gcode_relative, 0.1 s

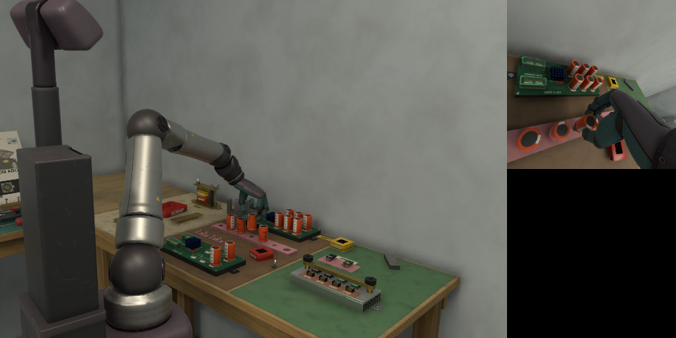R 590 283 81, 0 0 -100, 86 -52 0, 22, tips 14 27 125, 24 64 126, 6 63 125, -9 40 60, -21 40 54. Base. Camera -333 -884 574, 60 77 -22, 79 -62 2

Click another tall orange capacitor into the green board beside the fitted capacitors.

G91 G1 X-6.9 Y-3.1 Z11.1 A0.0 B0.0 C1.8 S6.9
M100 (thumb) 0.0 1.0 -0.5
